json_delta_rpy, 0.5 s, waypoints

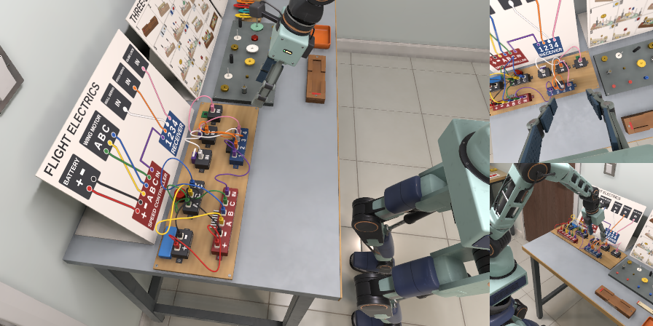R 526 -141 192, 34 -1 -94, -1 -100 1, 70. Base. Camera 478 473 764, 8 -57 -82, -99 -13 -1

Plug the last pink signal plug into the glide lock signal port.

{"done": true}
